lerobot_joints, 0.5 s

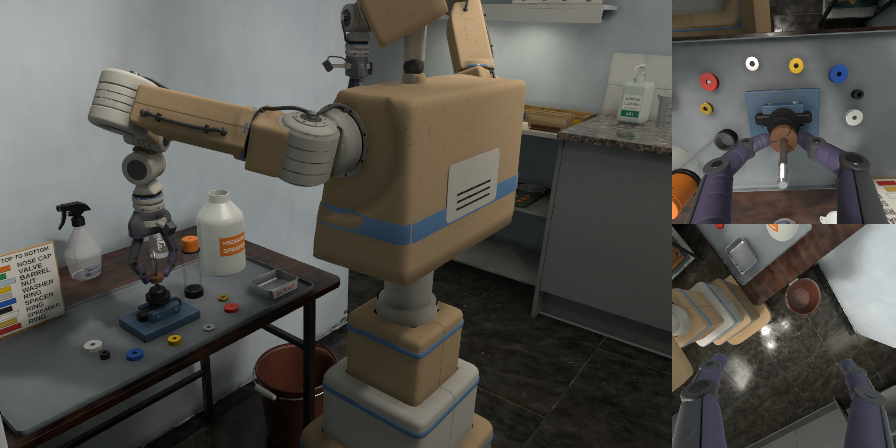R joints 160 22 -137 104 -64 55 -163, 355 -255 401, 0 0 -100, 79 -61 0, 126, tips 0 -74 146, 0 74 147. L joints 107 34 -124 90 -64 13 55, 434 310 123, 0 0 -100, 0 100 0, 29, tips 0 23 145, 0 -23 146. Torso joints 455. Base. Camera -536 884 645, 60 -72 -35, -76 -64 2
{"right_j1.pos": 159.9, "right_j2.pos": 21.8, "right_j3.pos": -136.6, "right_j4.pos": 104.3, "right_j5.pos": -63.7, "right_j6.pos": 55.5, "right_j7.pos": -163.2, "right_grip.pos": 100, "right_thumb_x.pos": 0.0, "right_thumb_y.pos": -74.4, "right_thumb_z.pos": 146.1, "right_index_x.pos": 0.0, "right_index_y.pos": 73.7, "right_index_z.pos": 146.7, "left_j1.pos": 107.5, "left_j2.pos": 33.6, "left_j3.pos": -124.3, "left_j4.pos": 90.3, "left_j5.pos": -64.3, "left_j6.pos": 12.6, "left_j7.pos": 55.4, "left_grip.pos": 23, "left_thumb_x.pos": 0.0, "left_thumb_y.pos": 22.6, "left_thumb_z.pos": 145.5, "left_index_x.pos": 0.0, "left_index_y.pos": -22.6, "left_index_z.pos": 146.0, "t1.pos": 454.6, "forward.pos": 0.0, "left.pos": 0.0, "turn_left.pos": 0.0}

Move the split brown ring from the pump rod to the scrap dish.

{"right_j1.pos": 159.9, "right_j2.pos": 21.8, "right_j3.pos": -136.5, "right_j4.pos": 104.4, "right_j5.pos": -63.7, "right_j6.pos": 55.4, "right_j7.pos": -163.2, "right_grip.pos": 100, "right_thumb_x.pos": 0.0, "right_thumb_y.pos": -74.4, "right_thumb_z.pos": 146.1, "right_index_x.pos": 0.0, "right_index_y.pos": 73.6, "right_index_z.pos": 146.8, "left_j1.pos": 113.0, "left_j2.pos": 33.6, "left_j3.pos": -124.9, "left_j4.pos": 92.0, "left_j5.pos": -66.5, "left_j6.pos": 16.4, "left_j7.pos": 56.2, "left_grip.pos": 11, "left_thumb_x.pos": 0.0, "left_thumb_y.pos": 14.1, "left_thumb_z.pos": 142.9, "left_index_x.pos": 0.0, "left_index_y.pos": -10.0, "left_index_z.pos": 142.2, "t1.pos": 454.7, "forward.pos": 0.1, "left.pos": 0.0, "turn_left.pos": 0.0}
